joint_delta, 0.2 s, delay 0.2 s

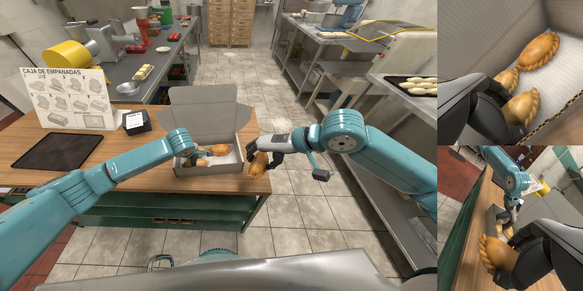R joints 35 57 -33 137 67 -68 6, 368 -159 172, 6 8 -99, 57 82 10, 41, tips 15 18 124, 21 75 126, 4 74 124. L joints 56 21 -72 94 31 -84 67, 480 64 23, -20 0 -98, -98 0 20, 42, tips 15 -19 124, 21 -76 125, 4 -76 125. Torso joints 385. Base. Camera 121 -7 557, 65 -6 -76, -9 -100 0

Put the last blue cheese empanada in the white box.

R500500500500500500500485t500509498i500496500m500496499 L493507494515471509514485t501492499i500504499m500503499 B500500500
